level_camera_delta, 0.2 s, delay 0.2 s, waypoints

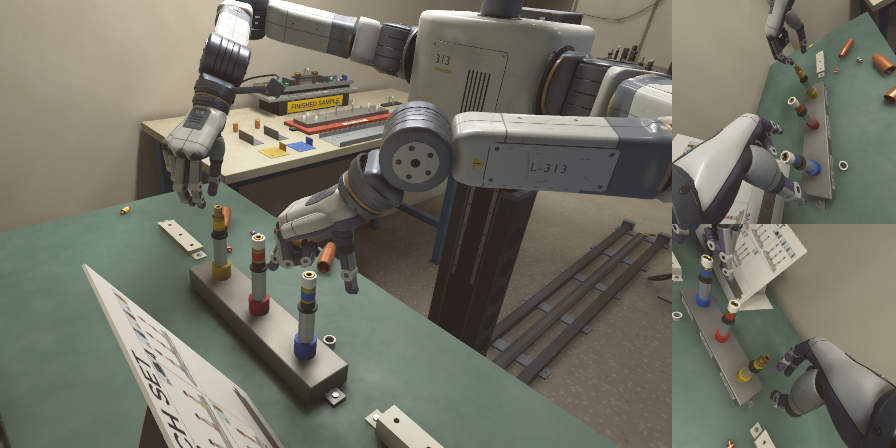R -194 329 677, 0 100 0, -32 0 -95, 30, tips 15 24 124, 24 69 125, 6 69 125, -10 40 66, -21 39 59. L -7 332 475, -1 100 1, 95 1 -32, 64, tips 15 7 125, 18 -102 125, 5 -43 79, -10 -41 62, -22 -40 56. Base. Camera 502, 3 48 88, 100 -7 0

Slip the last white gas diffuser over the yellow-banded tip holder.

R500501500500500500501t499500500i500500500m500500500r500500500l501500499 L499500500498500499507t501506499i498496499m501500496r500500502l500499501 B500499500
